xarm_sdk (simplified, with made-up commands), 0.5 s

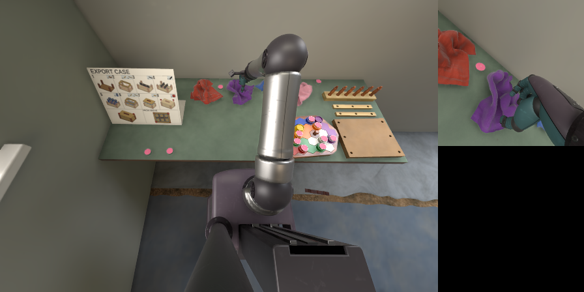R 715 17 117, -1 1 -100, 100 9 -1, 31, tips 15 15 125, 15 78 126, 6 43 74, -10 40 66, -21 39 60. Base. Camera 3 154 798, 41 0 -91, 0 -100 0
arm.set_servo_cartesian([715.0, 17.0, 117.4, -179.7, -0.3, 95.0])
arm.set_gripper_position(271)
arm.move_thumb(14.9, 15.2, 124.7)
arm.move_index(15.0, 78.0, 125.5)
arm.move_middle(6.0, 43.4, 74.2)
arm.move_ring(-10.0, 40.2, 65.9)
arm.move_little(-21.3, 39.0, 59.6)
base.move(0.0, 0.0, 0.0)

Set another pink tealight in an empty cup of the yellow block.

arm.set_servo_cartesian([800.8, 125.4, 96.4, -180.2, -0.1, 104.1])
arm.set_gripper_position(272)
arm.move_thumb(15.1, 14.8, 124.7)
arm.move_middle(6.6, 43.5, 74.3)
arm.move_ring(-10.0, 40.6, 65.5)
arm.move_little(-21.0, 38.9, 59.7)
base.move(0.0, -0.1, 0.0)
